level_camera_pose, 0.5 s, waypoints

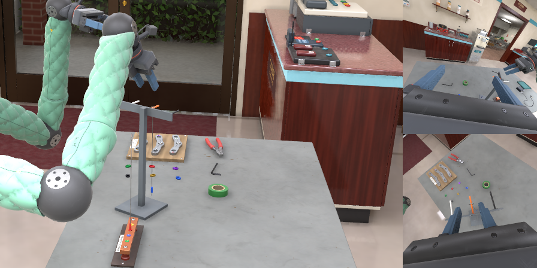R -125 506 1796, 32 80 50, 85 0 -53, 40. L -262 419 2144, 90 18 -39, -38 -9 -92, 110. Camera 1684, 2 34 94, 100 -5 0
R469627699532580550585500447040 L435605786590518461462491408110

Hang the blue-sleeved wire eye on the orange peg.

R467616696
